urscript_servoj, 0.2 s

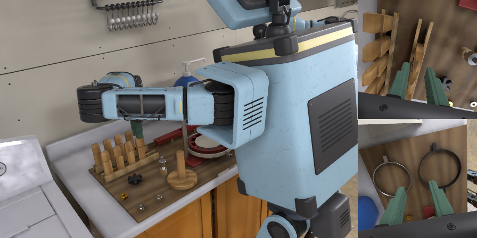R joints 131 72 -112 113 -80 92 -52, 397 -386 259, -1 1 -100, -100 -2 1, 38. L joints 106 48 -101 100 -90 80 -38, 482 264 151, 1 0 -100, -100 -1 -1, 26. Torso joints 495. Base. Camera -461 747 679, 73 -54 -42, -62 -78 -8
servoj([2.2907, 1.2551, -1.9519, 1.9708, -1.3905, 1.5975, -0.8997]) # right
rq_move(166) # right
servoj([1.8455, 0.8445, -1.7649, 1.7415, -1.5764, 1.4015, -0.6701]) # left
rq_move(195) # left
set_torso([0.495])
set_base([0.000, 0.000, 0.0000])

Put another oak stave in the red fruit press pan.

servoj([2.2918, 1.2558, -1.9514, 1.9723, -1.3903, 1.5983, -0.8988]) # right
servoj([1.8005, 0.8340, -1.7773, 1.7251, -1.6063, 1.3633, -0.6700]) # left
